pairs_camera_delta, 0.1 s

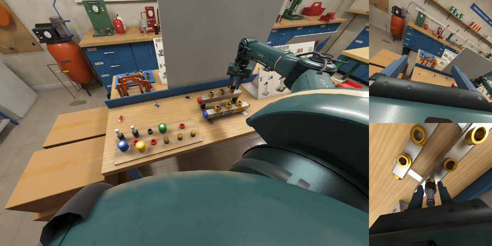R 282 -211 711, 0 64 76, -94 -26 22, 36. L -375 -85 84, -16 -58 80, 94 -33 -5, 110. Base. Head -35 50. Camera 518, 0 -65 -76

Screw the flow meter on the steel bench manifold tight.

R: position x=+0 y=+0 z=+0 rotation rx=+0.0 ry=+3.7 rz=+4.4 grip=-18 | L: position x=+0 y=+0 z=+0 | base forward=+0 left=+0 turn_left=+0.0 | head pan=+0.2 tilt=-0.1
